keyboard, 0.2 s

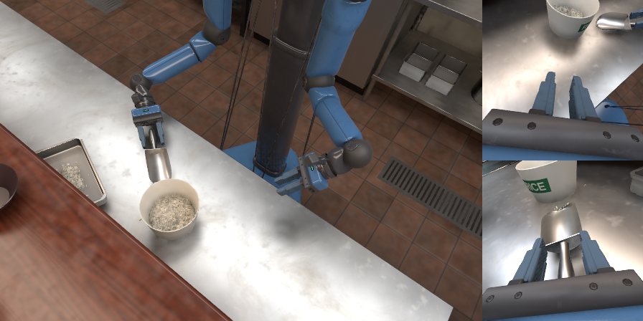R -238 996 739, 27 34 -90, -96 5 -26, 50. L 162 878 515, -78 61 -10, -12 0 99, 24. Camera 1037, 5 83 56, 100 -6 0

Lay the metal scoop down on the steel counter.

R> a4 r20 w14
